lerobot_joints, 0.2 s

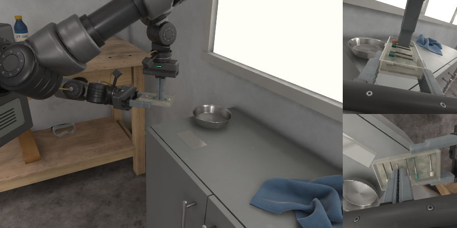R joints -36 131 28 115 -62 23 142, 448 -429 137, 0 0 -100, -4 100 0, 1. L joints 62 -17 -91 65 2 7 -118, 449 -391 104, 2 -100 0, -100 -2 0, 57. Torso joints 625. Camera -390 -706 503, 86 24 -45, 29 -96 3
{"right_j1.pos": -35.8, "right_j2.pos": 131.3, "right_j3.pos": 28.3, "right_j4.pos": 115.4, "right_j5.pos": -61.7, "right_j6.pos": 22.7, "right_j7.pos": 141.8, "right_grip.pos": 1, "left_j1.pos": 62.0, "left_j2.pos": -17.1, "left_j3.pos": -91.4, "left_j4.pos": 64.6, "left_j5.pos": 1.9, "left_j6.pos": 7.3, "left_j7.pos": -117.5, "left_grip.pos": 52, "t1.pos": 624.7}

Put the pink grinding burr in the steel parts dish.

{"right_j1.pos": -33.9, "right_j2.pos": 132.0, "right_j3.pos": 27.6, "right_j4.pos": 111.7, "right_j5.pos": -63.9, "right_j6.pos": 25.2, "right_j7.pos": 132.9, "right_grip.pos": 0, "left_j1.pos": 61.9, "left_j2.pos": -17.2, "left_j3.pos": -91.4, "left_j4.pos": 64.4, "left_j5.pos": 1.9, "left_j6.pos": 7.5, "left_j7.pos": -117.5, "left_grip.pos": 43, "t1.pos": 625.0}
